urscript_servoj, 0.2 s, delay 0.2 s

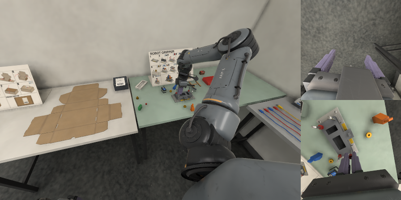R joints 41 131 -89 89 -51 31 54, 15 -771 889, 0 0 -100, -9 100 0, 11. L joints 27 -12 -37 83 18 -113 22, 488 -49 775, 0 0 -100, 0 -100 0, 94. Torso joints 310. Base. Head -84 44. Camera 169 -82 1447, 8 -72 -69, -99 -10 0
servoj([0.7136, 2.2873, -1.5533, 1.5459, -0.8856, 0.5334, 0.9441]) # right
rq_move(225) # right
servoj([0.4770, -0.2179, -0.6472, 1.4553, 0.3149, -1.9805, 0.3780]) # left
rq_move(0) # left
set_torso([0.310])
set_base([0.000, 0.000, 0.0000])
set_head([-1.4663, 0.7664])

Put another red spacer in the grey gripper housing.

servoj([0.7270, 2.2729, -1.5752, 1.5435, -0.8705, 0.5192, 0.9484]) # right
rq_move(255) # right
set_base([0.000, 0.000, 0.0001])
